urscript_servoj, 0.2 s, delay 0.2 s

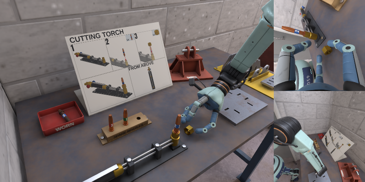R joints 13 39 107 50 78 20, 355 93 49, -32 82 -47, 16 -45 -88, 52, tips 0 -34 147, 30 17 147, -30 17 147. Torso joints 227. Base. Camera -10 422 497, 77 -28 -58, -32 -95 2
servoj([0.2340, 0.6843, 1.8670, 0.8656, 1.3674, 0.3439])
rq_move(162)
set_thumb([0.000, -0.034, 0.147])
set_index([0.030, 0.017, 0.147])
set_middle([-0.030, 0.017, 0.147])
set_torso([0.227])
set_base([0.000, 0.000, 0.0000])

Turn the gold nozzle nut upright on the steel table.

servoj([0.2348, 0.7027, 1.8722, 0.8786, 1.3493, 0.3285])
